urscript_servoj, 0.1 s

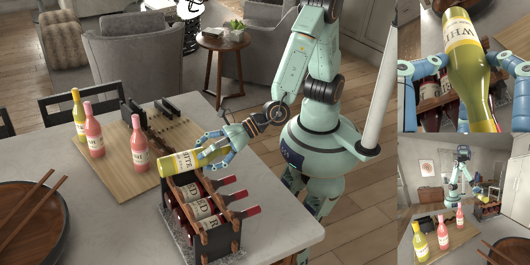R joints -26 14 126 -125 39 -74, 568 137 235, 90 -13 -42, -41 -59 -70, 55, tips 0 -31 145, 32 23 146, -29 20 146. Torso joints 320. Base. Camera 932 889 954, -34 -72 -60, -90 44 -2
servoj([-0.4579, 0.2509, 2.1918, -2.1770, 0.6868, -1.2868])
rq_move(156)
set_thumb([0.000, -0.031, 0.145])
set_index([0.032, 0.023, 0.146])
set_middle([-0.029, 0.020, 0.146])
set_torso([0.320])
set_base([0.000, 0.000, 0.0000])

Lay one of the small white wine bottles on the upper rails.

servoj([-0.4580, 0.2491, 2.2072, -2.2097, 0.7007, -1.2598])
rq_move(183)
set_thumb([0.001, -0.017, 0.140])
set_index([-0.011, 0.001, 0.121])
set_middle([0.015, 0.007, 0.120])
